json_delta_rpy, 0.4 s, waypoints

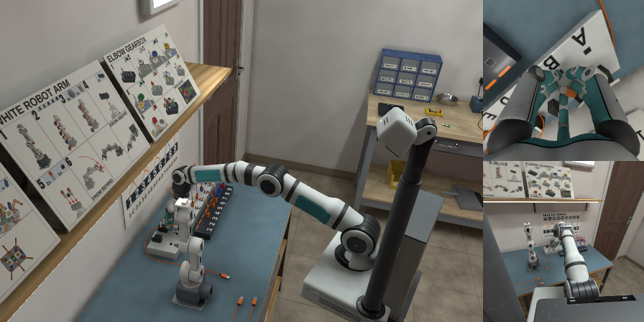R 792 134 76, 3 19 -98, 95 30 8, 31, tips 0 -18 146, 19 -6 147, 12 17 147, -19 26 146, -17 -5 147. Base. Camera -153 1164 1289, 44 -72 -53, -84 -55 5

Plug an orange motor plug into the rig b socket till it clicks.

{"arm": {"position": {"x": 0.1, "y": 0.0, "z": -0.1}, "grip": 0.14, "thumb": {"thumb_x": 0.0, "thumb_y": 7.4, "thumb_z": 0.1}, "index": {"index_x": -7.8, "index_y": 2.7, "index_z": 0.1}, "middle": {"middle_x": -4.6, "middle_y": -6.8, "middle_z": 0.1}, "ring": {"ring_x": -0.5, "ring_y": 0.0, "ring_z": 0.0}, "little": {"little_x": 8.7, "little_y": 2.7, "little_z": 0.1}}, "base": {"forward": 0.0, "left": 0.1, "turn_left": 0.0}}
